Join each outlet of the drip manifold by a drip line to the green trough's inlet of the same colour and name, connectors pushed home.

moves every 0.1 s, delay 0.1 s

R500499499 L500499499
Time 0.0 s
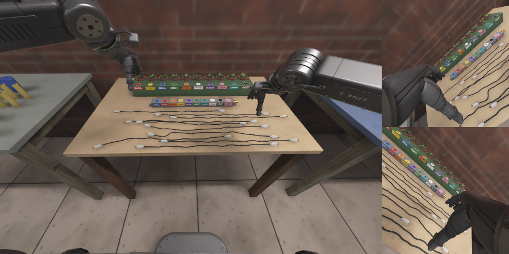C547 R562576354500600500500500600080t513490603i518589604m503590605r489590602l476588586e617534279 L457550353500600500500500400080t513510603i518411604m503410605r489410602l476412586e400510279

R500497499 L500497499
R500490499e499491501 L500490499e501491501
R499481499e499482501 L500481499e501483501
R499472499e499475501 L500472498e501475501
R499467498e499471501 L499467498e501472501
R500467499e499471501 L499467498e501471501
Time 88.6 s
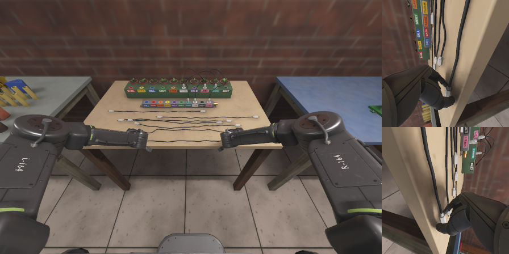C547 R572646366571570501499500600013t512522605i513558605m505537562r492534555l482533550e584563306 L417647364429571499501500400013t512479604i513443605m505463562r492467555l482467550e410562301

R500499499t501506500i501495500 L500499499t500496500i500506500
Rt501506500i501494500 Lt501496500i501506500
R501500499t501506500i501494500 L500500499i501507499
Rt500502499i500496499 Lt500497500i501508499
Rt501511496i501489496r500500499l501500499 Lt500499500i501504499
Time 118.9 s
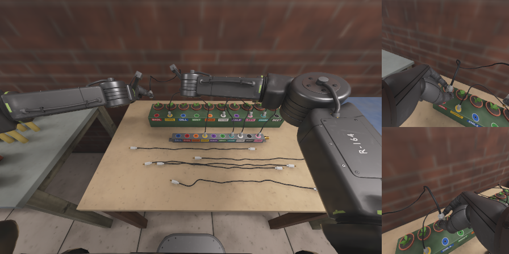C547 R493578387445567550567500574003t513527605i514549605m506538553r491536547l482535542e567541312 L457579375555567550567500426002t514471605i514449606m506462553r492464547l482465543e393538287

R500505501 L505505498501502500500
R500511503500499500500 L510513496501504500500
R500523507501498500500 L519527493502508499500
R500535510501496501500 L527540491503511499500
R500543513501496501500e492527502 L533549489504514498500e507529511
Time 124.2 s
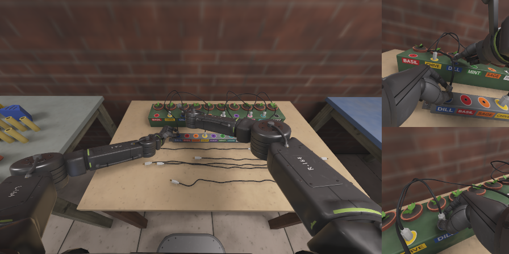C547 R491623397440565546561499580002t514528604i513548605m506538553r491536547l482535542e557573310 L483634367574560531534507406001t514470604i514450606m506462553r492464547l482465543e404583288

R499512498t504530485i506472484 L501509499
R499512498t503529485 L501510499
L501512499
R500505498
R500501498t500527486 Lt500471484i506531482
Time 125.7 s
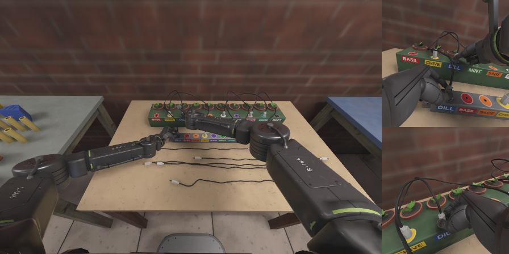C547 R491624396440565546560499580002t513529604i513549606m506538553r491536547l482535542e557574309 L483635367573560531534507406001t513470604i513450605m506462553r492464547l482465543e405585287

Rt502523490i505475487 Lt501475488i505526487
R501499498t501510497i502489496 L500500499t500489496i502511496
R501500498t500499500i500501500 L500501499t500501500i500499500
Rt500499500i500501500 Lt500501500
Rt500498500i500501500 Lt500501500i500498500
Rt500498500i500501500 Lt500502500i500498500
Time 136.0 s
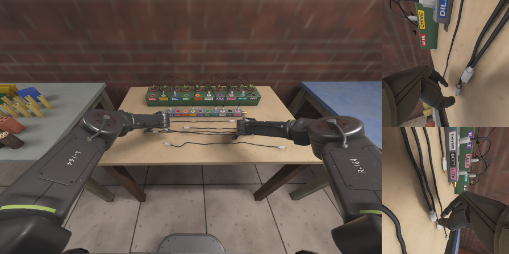C547 R590641378571571500500500600000t513532605i514547606m505537563r492534555l482533550e591563303 L435641382431571484522500402014t513480604i513442606m505464562r492466555l482467550e440566311

R524504497 L501511491e500513497
R527505496 L502508489e496510497
R521507497 L502504487
R512509497 L502502485
R505510498 L502502488
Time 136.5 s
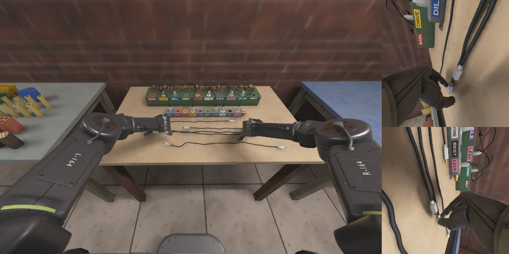C547 R598642378571571500500500600000t513532605i514547606m505537563r492534555l482533550e594564300 L435645379431571484523500403014t513480604i513442606m505464562r492466555l482467550e438568310

R501510499t500498500i500502500 L501504493
Rt500492500i499508500 L500505498
Rt500489500i499511500 L499506500
R499501499 L499504501i499501499
R499500500
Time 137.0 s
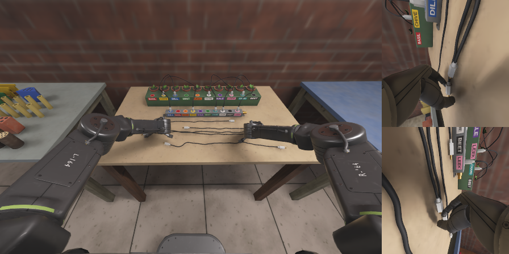C547 R599646378571571500500500600007t513525605i513553606m505537563r492534555l482533550e594566300 L436646376431571484523500403015t513480604i513441606m505464562r492466555l482467550e437569310

Ri499503500
Lt500499500
R499499500
R498499500
R493499499
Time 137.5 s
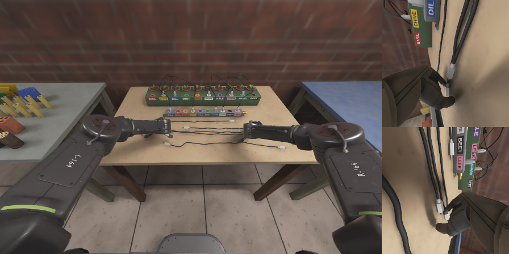C547 R599646378571571500500500600014t513521605i512559606m505537563r492534555l482533550e593566301 L436647377431571484523500403014t512480604i512442605m505464562r492466555l482467550e438570310

R487499499
R483499499
R481499499i500499500
R481499499
R481499499
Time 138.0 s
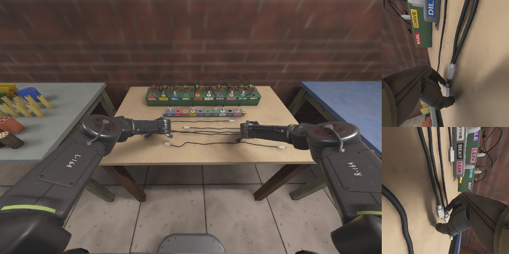C547 R594646378571571500500500600014t513521605i512558606m505537563r492534555l482533550e591567302 L436647377431571484523500403014t512479604i512442605m505464562r492466555l482467550e438570310

R486500499
R492501499
hold
hold
Lt501500501
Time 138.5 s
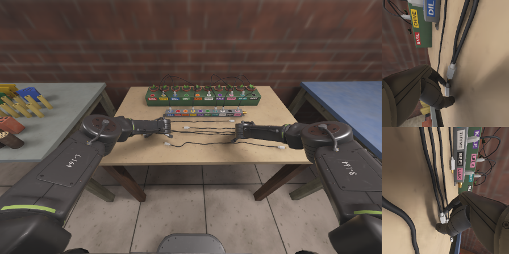C547 R590647378571571500500500600014t513520605i512558606m505537563r492534555l482533550e589568303 L436647377431571484523500403014t512479604i512442605m505464562r492466555l482467550e438570310

hold
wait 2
Rt500504500i500496500 Lt500496499i500501500
R499500499t500506500i500494500 Lt500493499i500503500
R499499499i500494500
Rt501506500i501493500 Li500504500
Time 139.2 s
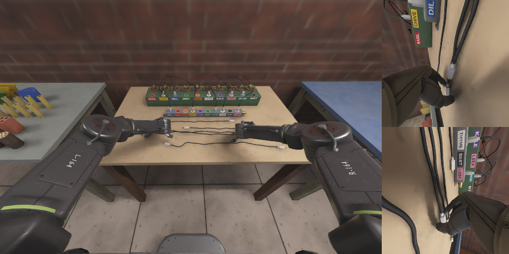C547 R590647378571571500500500600010t512523605i512555606m505537563r492534555l482533550e589568303 L436647377431571484523500403010t512476605i512443605m505464562r492466555l482467550e438570310

Rt500505500i501493500 Lt500497500i500504500
Rt500502499i501495499 Lt500497500i500504500
Rt501510497i502488496m500500499r500500499l500500499 Lt500498500i500499500
Rt502519493i503480492m500500497r500500497l501500498 Lt501494498i501507498m500500499
R500500498t502516495i503485494 Lt502486495i503515495m500500498r500500498l501500498
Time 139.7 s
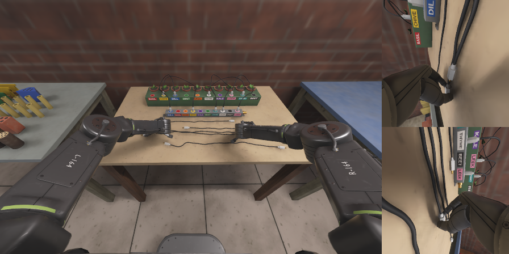C547 R590647378571571500499500600004t512527605i513550606m505537562r492534555l482533550e589568303 L436647377431571484523500403005t512472605i513445605m505464562r492466555l482467550e438570310

Rt501512496i502489496m500500497l501500498 Lt503480492i504521492m500500497
Ri502490496m500500497r500500498l501500498 Lt501488496i502513496r500500497
Rt501514495i502488495r500500498 Lt501487495i501515495m500500497l500500498
Rt501512496i502489496m500500497r500500498l500500498 Lt502485494i501517493r500500498
R500498499t501513496i502488496r500500498l500500498 L500499499t502487495i502514495m500500497r500500498l500500498
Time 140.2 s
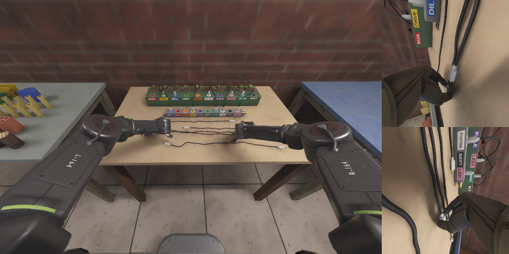C547 R590647378571571500500500600003t513528604i513550605m505537558r492534551l483533547e589568303 L436647377431571484523500403001t512470604i513448605m505464558r492466552l482467547e438570310

R499494499t502515495i503485495m500500498r500500498 L500495498t502492497i501508497r500500498l501499498
R497488499t502518493i503483493m500500498r500500498l500501498 L502488498501500499500m500500497r500500498
R494476500501501501500t501511496i501489496m500500498r500501498e502484503 L504477499501500498500t501491497r500500498l500499498
R490465500502503504500m500500498 L508466499502499496500t500490497i501508498m500500498r500499498
R484455502503507509500l500501499 L513455499504497491500
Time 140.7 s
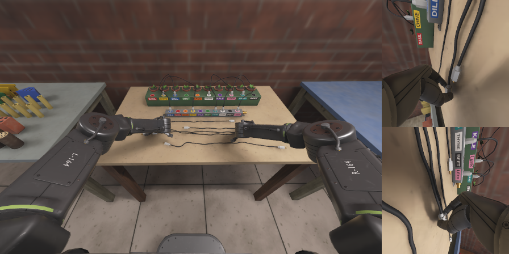C547 R589644378570571500500500600003t513528604i513549605m505537555r492534548l482534544e590566302 L437644377432571484523500403002t513471604i513448604m505464555r492466549l482466544e436567310

R477449504504510514500r499501499 L518448500506495486500e482464501
R471446507506514520500t501513496i502488496 L522443501509494479500t501489497i502511497m500499499r500499499l500499499e480457500
R467446508508517524500t501512496i502489496r500501499e502485501 L526442501511492474500t501487495i502513495e480455497
R465446509509519527500r500501499e499480502 L527441501513491471500t501484494i503515494m500499499e481453495
R464447509510519529500e498481502 L529443501514491470500t501482492i503517493r499499499e481458492
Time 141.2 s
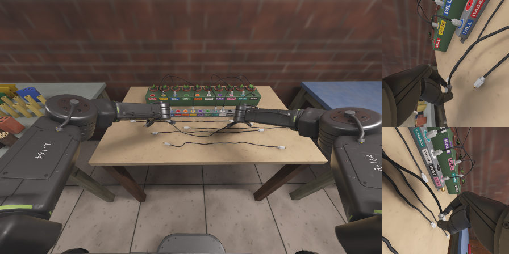C547 R580625380555584496514495599003t513527604i513549605m505537553r491535547l482535543e593556303 L444625378448585488529504404002t513470604i513448605m505463553r492465547l482465543e428552310

R462448509510518530500e497481502 L530446501514491469500t502479491i503519492e481467491
R460451509511516530500 L531451501514491469500t502477490i503521491e481476490
R458455509513514530500 L532456501515491469500i504521491
R456459510515512530500 L533461501516492470500
R455463510516511531500 L533464501516492470500t504478490
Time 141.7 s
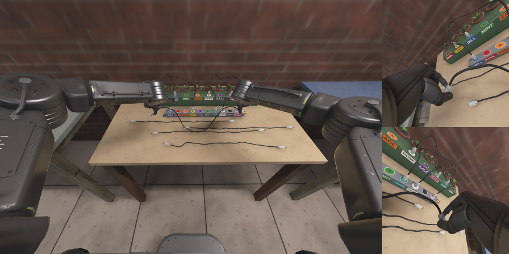C547 R563606385516599501540492591003t513527604i513549605m505537553r492536547l482535543e593549303 L458605379488599502543507410001t512470604i515449605m505463553r491464547l482465542e420539306

R453465510517509531500t501515495i502487495 L533466501517492470500
R453466509517509531500t502517494i503485494 L534467501517491470500t504481492i503517493
R452467509518508531500t502519493i503482493e496503502 L534469500517491470500t503478490i503519492e493503497
R452467509518508531500t502522491i503480491 L534469500516492470500t503481492i503517493e495509499
R453468509518508531500t502524490i503478489 L534470500516492471500t502483493i499515494
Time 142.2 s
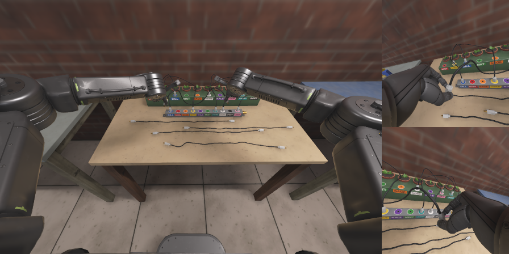C547 R542591390473593526557494582002t513528604i514549605m505537553r492536547l482535543e592549303 L474590381529591529558507419001t512469604i519449605m505463553r491464547l482465542e415539304

R455470509516508529500i504477488 L532472501515493473500t504487495i496513495
R460475508514507526500 L528476501514493476500t505484494i500516494
R470480506511505520500t503525489i504478489 L522482500511495481500t504481492i503518493
R479487503508504513500 L516487499508497487500t502479490i504520491
R489492501505502508500 L509492499505498492500t500481492i503517493
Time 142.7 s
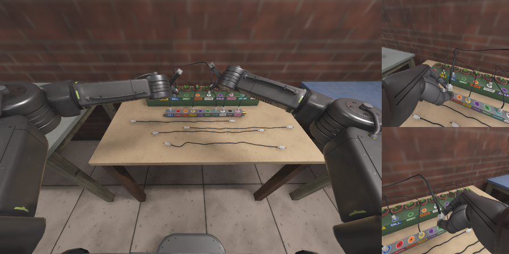C547 R526581394448573545565500576002t513528604i514548605m505537553r492536547l482535543e589552305 L485581382551572547566501425001t515470604i513449605m505463552r491464547l482465542e415543304

Rt501518493i503485494m500501499l500501500 Lt499489496i502510497
R498498499t500512496i502491497 Lt498492497i501508497
R499499499501500500500
hold
R500499498
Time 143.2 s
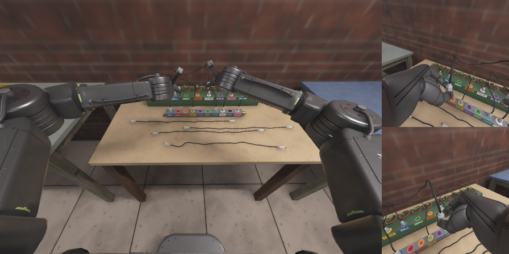C547 R523579395444567549567501575003t514528604i514549605m505538552r492536547l482536543e588554305 L488579383555566551567500426002t514470604i513448605m505463552r491464547l482465542e415544304

hold
hold
hold
B501500500
B507501500
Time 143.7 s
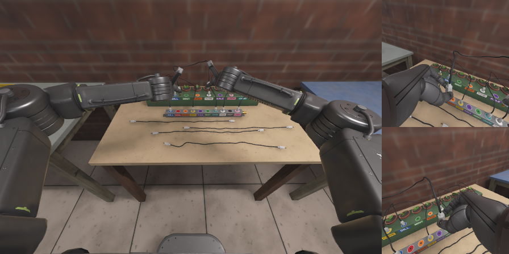C547 R523579395444567549567500575003t514528604i514550605m505538552r492536547l482536543e588554305 L488579383555566551567500426002t514470604i513448605m505463552r491464547l482465542e415544305

B517503500
B527505501
B535506501
B542507501
Lt498491497 B546508501
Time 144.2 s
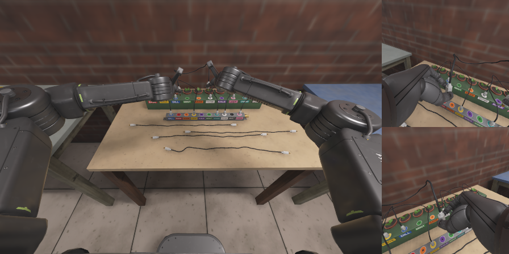C547 R523579395444567549567501575003t514528604i514550605m505538552r492536547l482536543e588554309 L488579383555566550567500426002t514470604i513448605m505463552r491464547l482465542e415544308

B547508501
B546508501
B543507501
B537506501
B529505501
